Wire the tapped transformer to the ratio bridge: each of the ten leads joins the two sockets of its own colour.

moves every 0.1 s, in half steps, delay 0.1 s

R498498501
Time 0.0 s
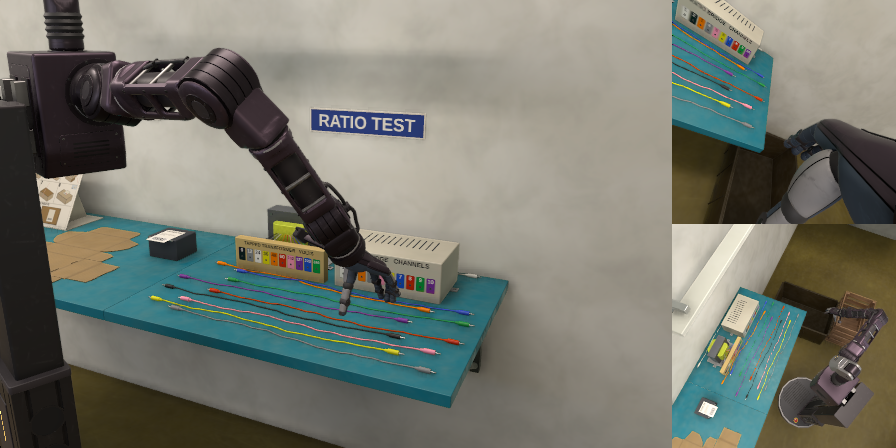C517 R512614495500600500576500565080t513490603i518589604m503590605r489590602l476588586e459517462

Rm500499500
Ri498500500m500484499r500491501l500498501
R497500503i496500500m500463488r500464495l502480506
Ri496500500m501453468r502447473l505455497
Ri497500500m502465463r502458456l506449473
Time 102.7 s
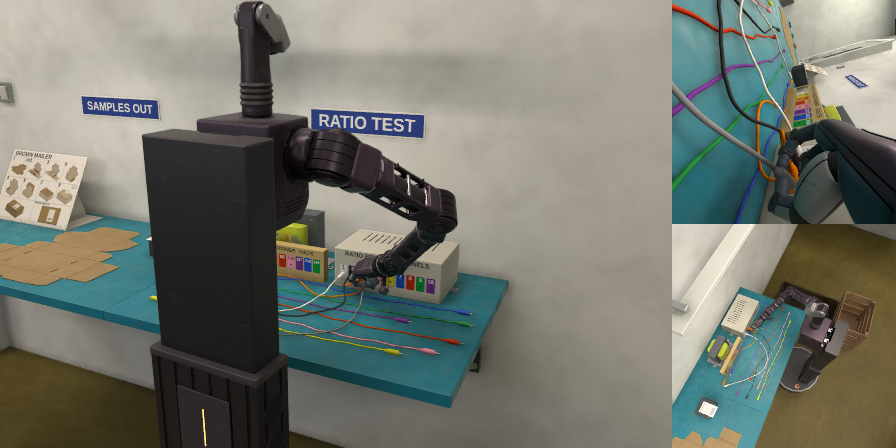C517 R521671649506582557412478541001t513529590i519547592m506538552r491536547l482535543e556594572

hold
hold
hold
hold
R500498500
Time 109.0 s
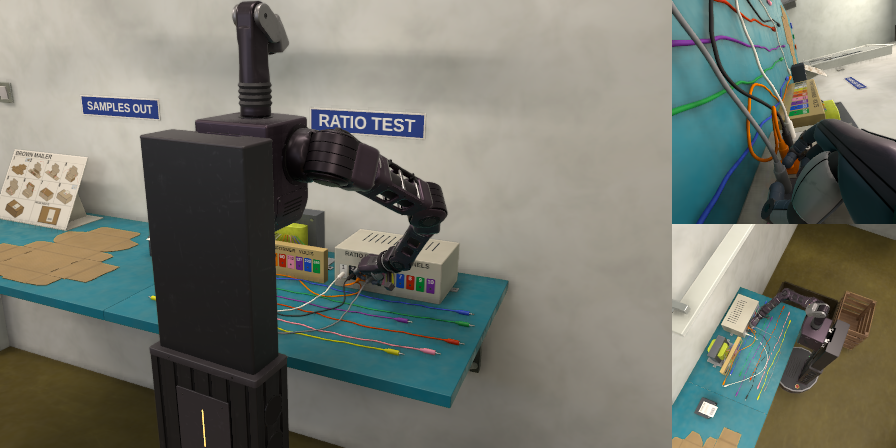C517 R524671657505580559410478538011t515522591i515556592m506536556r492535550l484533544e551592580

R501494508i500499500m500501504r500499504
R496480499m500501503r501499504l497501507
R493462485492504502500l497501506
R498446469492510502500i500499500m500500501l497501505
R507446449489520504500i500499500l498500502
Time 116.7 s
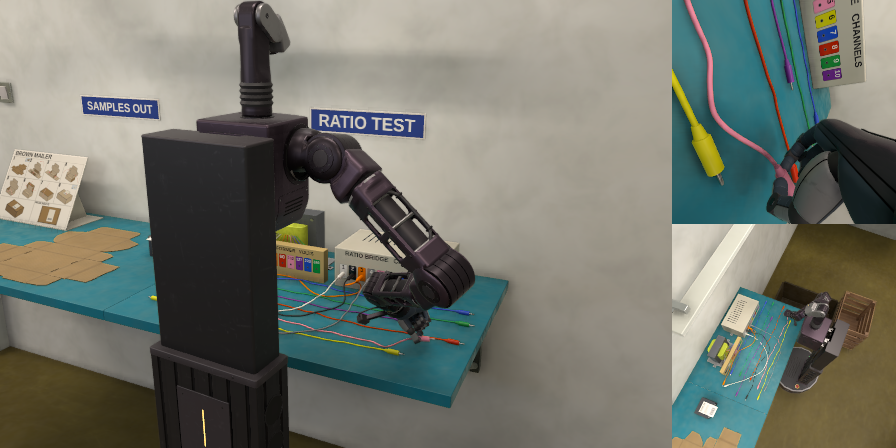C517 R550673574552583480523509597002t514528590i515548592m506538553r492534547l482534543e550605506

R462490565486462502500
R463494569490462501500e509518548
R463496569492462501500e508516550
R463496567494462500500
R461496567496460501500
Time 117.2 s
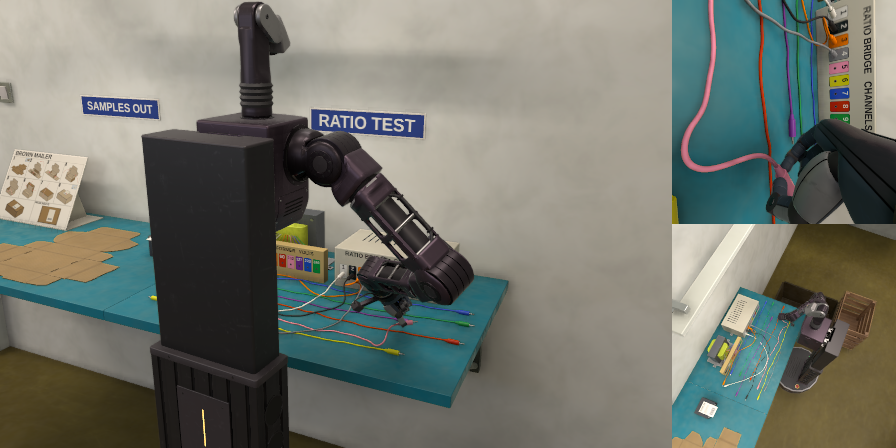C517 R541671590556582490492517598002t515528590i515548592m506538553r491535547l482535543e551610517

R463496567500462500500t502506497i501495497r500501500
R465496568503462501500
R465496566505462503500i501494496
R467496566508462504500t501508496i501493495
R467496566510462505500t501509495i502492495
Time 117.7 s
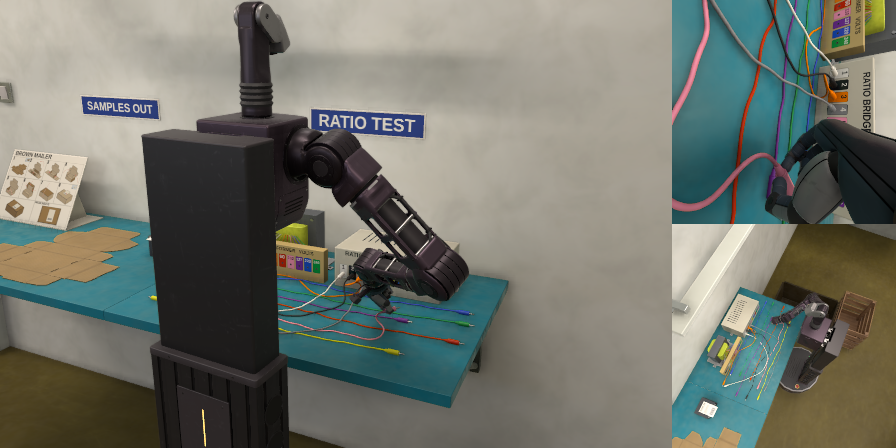C517 R533670607555583510461515591002t515528590i515548591m506538553r492536547l482535543e551612527

R469496567513462506500t501510495i502491495
R475496565513462508500t501511494i502490494
R479496564516462510500
R485500564514464512500t501512494i502489493
R491502562515466514500i502489494
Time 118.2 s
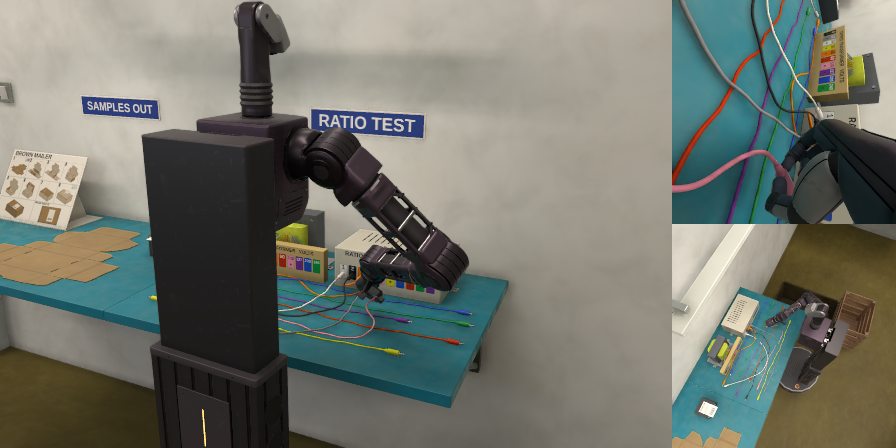C517 R527670622544584532436504577002t515528590i515548591m506538553r492536547l482535543e553611534

R497502562516466516500
R501504563516466518500
R504504564515466520500
R508504563513468521500t503510495i498488493
R512502557510472518500
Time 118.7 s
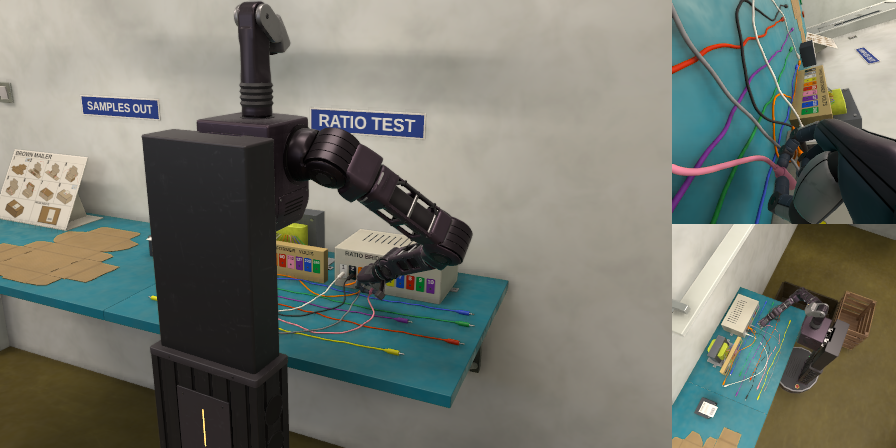C517 R526671639517583554417483553000t514530589i519548592m506538553r492536547l482535543e559600555

R512502549506476511500t503509496i498490493
R507500534501482504500t503508496i499491494
R501500515500490500500t503504498i498494496
hold
Ri501495497
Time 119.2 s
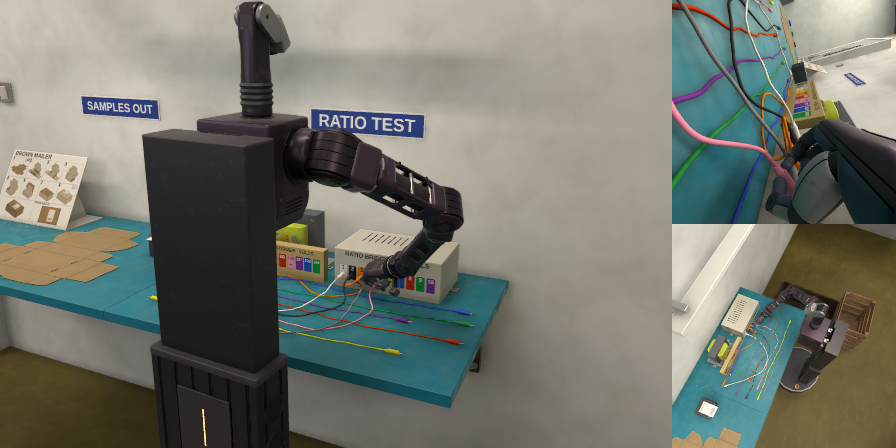C517 R528671647506582557412478541002t516528590i516548591m506538553r492536547l482535543e558592569

hold
hold
hold
R495498497
hold
hold
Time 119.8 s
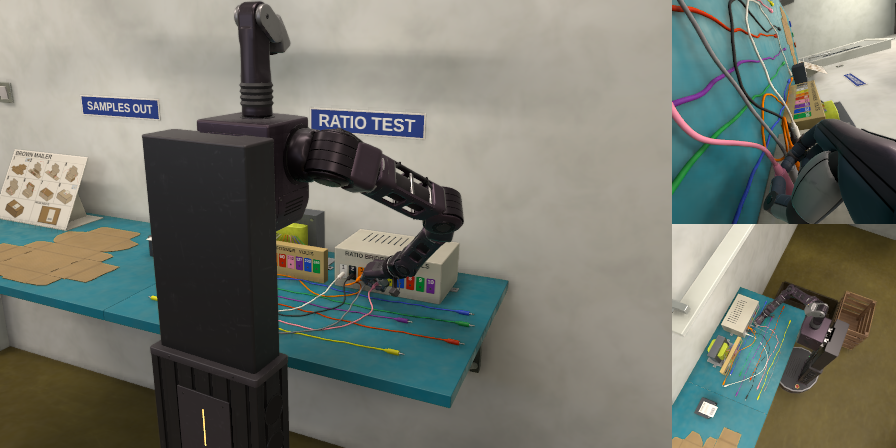C517 R527671646506582557412478542002t517528590i515548591m506538553r492536547l482535543e558592569

R497500499
hold
hold
R500502506500498500500
R502504512t500506498i501495498
R504504518500498500500
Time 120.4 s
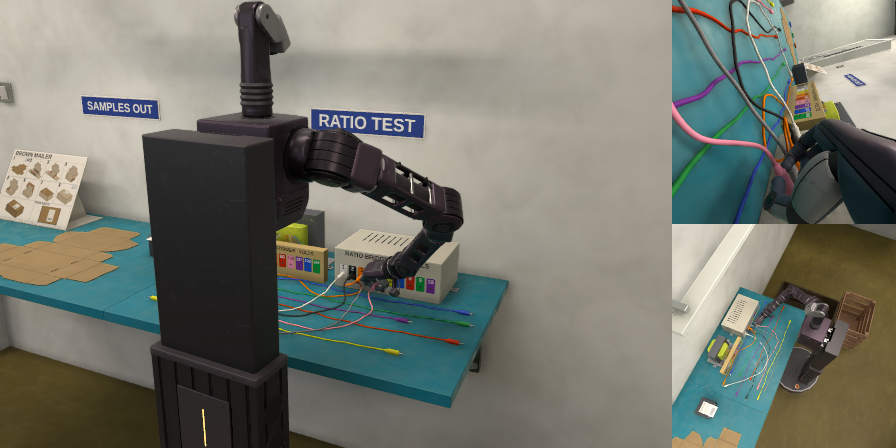C517 R528672647506582557412478541002t517528590i515548591m506538553r492536547l482535543e558592570

R504504518500498500500
R504502513500498500500
R501500510t499506497
R502498508t499507497i501494497
R501500510t499508496i501493496
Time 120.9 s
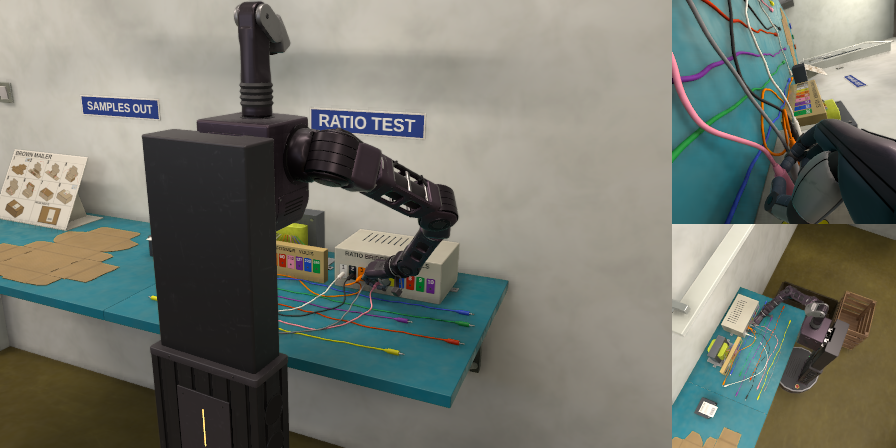C517 R529672650505582557411477540002t515528590i516548592m506538553r492536547l482535543e556592574

R501500508t500509496i501492495
Rt501510496i502491495
Rt501511495i502490494
Rt501512494i502489493
hold
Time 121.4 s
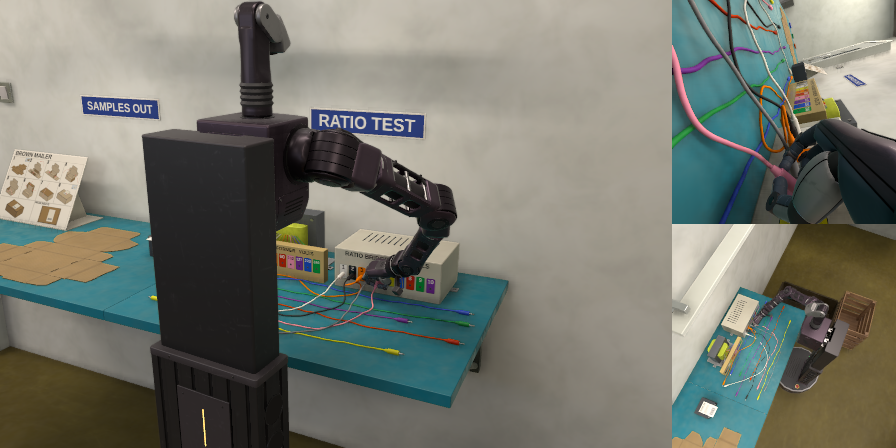C517 R529672651505582557411477540001t515529590i517547591m506538553r492536547l482535543e555592575

hold
hold
hold
hold
R491500492
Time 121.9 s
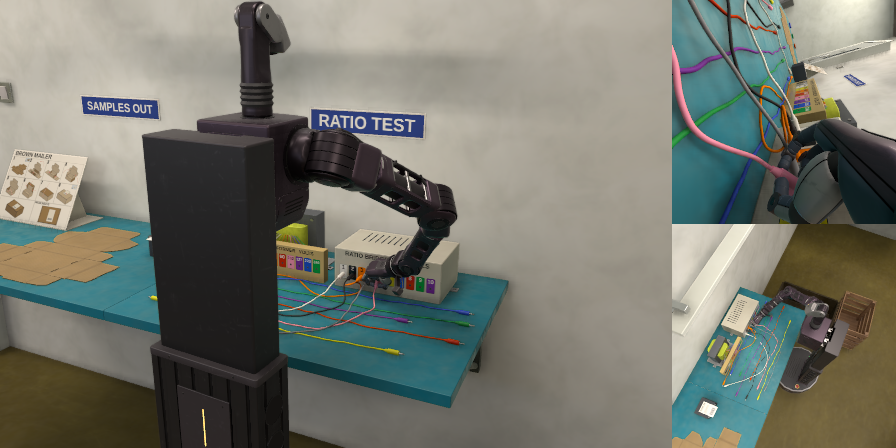C517 R529672651505582557411477540001t514529590i518547591m506538553r492536547l482535543e555592575

R488498483
R486496477500502500500
R489492474500504500500t502508497i499492496
R492492482t502505498i499495497
hold
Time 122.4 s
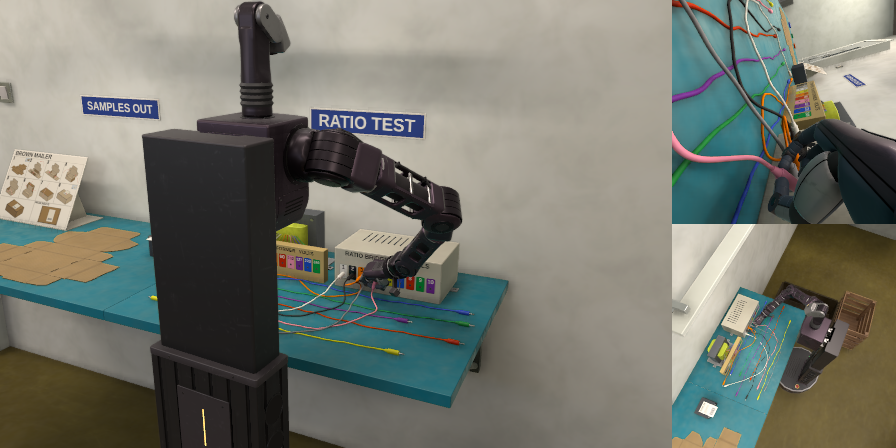C517 R527671646506582557412477541001t514529590i516548592m506538553r492536547l482535543e558592569

Ri500494497
hold
hold
hold
R500506506
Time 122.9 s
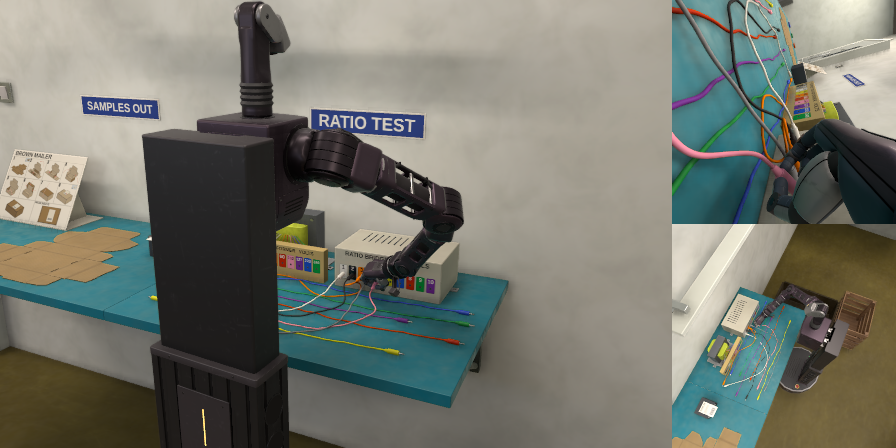C517 R527671646506582557412477541001t514529590i515548592m506538553r492536547l482535543e558592569

R502514514
R504520518
R504520518
R502512514
R504506511t501506498
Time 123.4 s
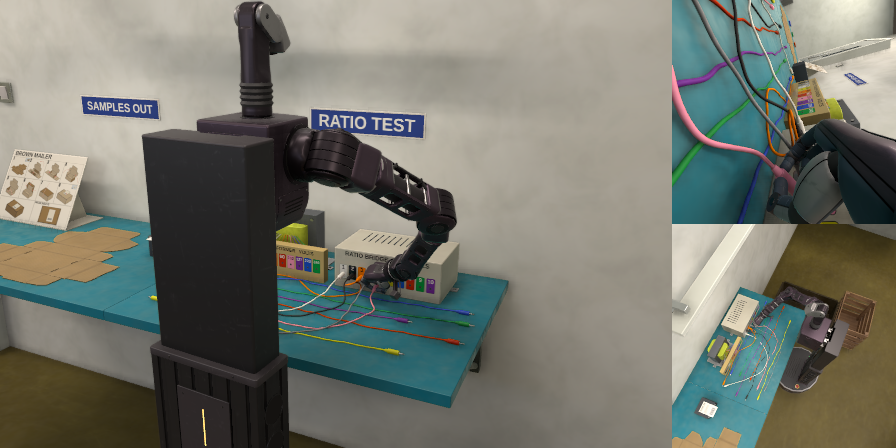C517 R528675649505582557412477541002t514528590i515548592m506538553r492536547l482535543e554594573

R504502513t501508497i501492496
R504502513499502498500t501509496i502491495
R502502514t501511495i502491494
Rt502512494i502490493
R499502511t502513494i502489493
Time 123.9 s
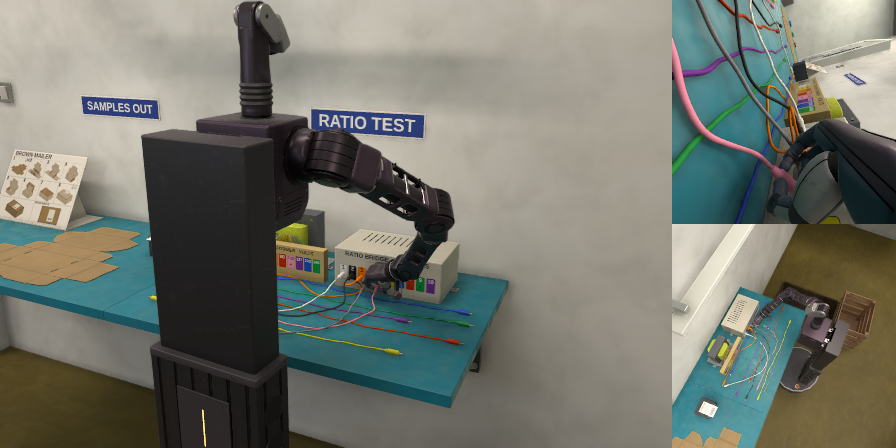C517 R529675650505582558412477541001t514528590i516547592m506538553r492536547l482535543e554594574

hold
hold
hold
R496496501
R493490492
